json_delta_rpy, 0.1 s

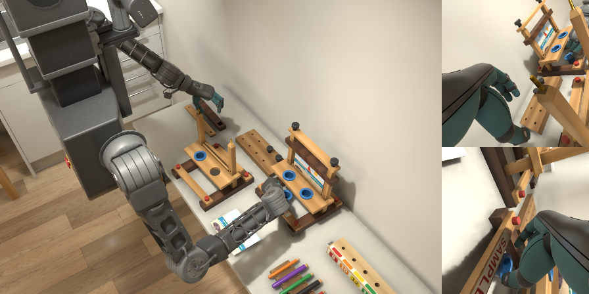R 542 -228 60, 64 0 -77, 0 100 0, 32, tips 15 14 125, 15 79 125, 6 44 74, -10 40 66. L 471 146 242, 24 -10 -97, -73 63 -24, 56, tips 15 -11 124, 24 -82 125, 6 -82 125, -10 -41 66. Base. Camera -114 -946 1366, 34 59 -73, 85 -53 -3

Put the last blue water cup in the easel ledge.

{"right": {"position": {"x": 0.1, "y": -0.1, "z": -0.7}}, "left": {"position": {"x": -0.9, "y": 0.5, "z": -0.5}, "rotation": {"roll": 0.1, "pitch": 0.2, "yaw": -0.2}}}
